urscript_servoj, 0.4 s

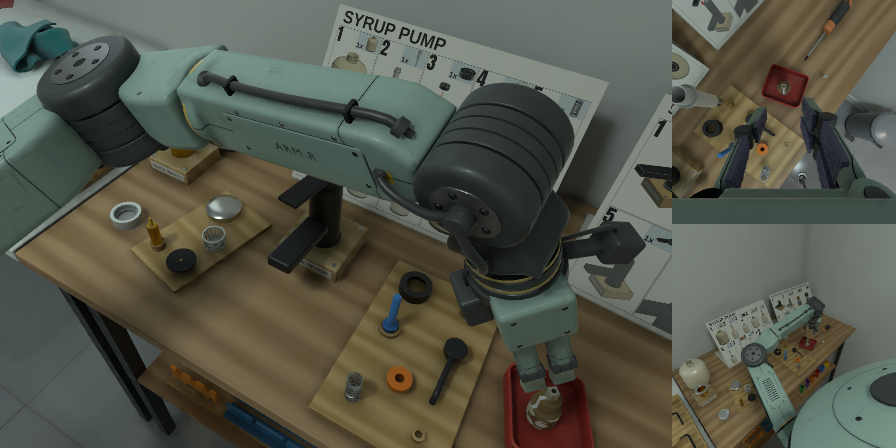R joints -1 106 77 87 -87 -85 136, 683 -451 199, 31 -31 -90, -70 -71 0, 44. Torso joints 620. Camera 384 -428 589, 56 39 -73, 62 -78 5
servoj([-0.0173, 1.8489, 1.3373, 1.5165, -1.5264, -1.4831, 2.3788])
rq_move(161)
set_torso([0.620])

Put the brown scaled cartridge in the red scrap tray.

halt
